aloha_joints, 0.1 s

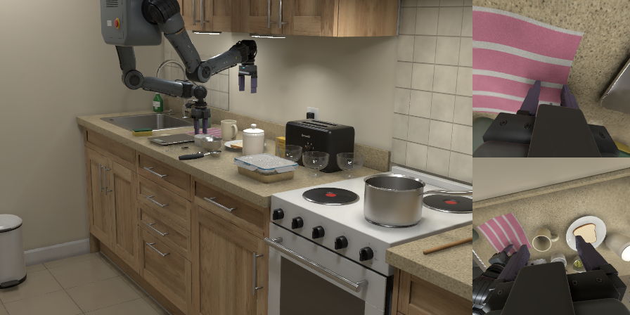R joints 31 -11 -12 78 -8 -110 23, 571 -78 1165, 0 0 -100, 0 -100 0, 94. L joints 5 2 -11 78 -23 -82 -48, 439 163 927, 0 0 -100, -99 -15 0, 42. Torso joints 786. Base. Camera -1093 -2532 1519, 53 82 -23, 84 -54 0
[0.093, 0.040, -0.192, 1.359, -0.401, -1.430, -0.831, 0.45, 0.539, -0.184, -0.210, 1.355, -0.135, -1.923, 0.401, 1.00, 0.786, 0.000, 0.000, 0.000]

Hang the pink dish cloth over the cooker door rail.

[0.095, 0.042, -0.196, 1.350, -0.399, -1.422, -0.831, 0.45, 0.539, -0.184, -0.210, 1.355, -0.135, -1.923, 0.401, 1.00, 0.786, 0.000, 0.000, 0.000]
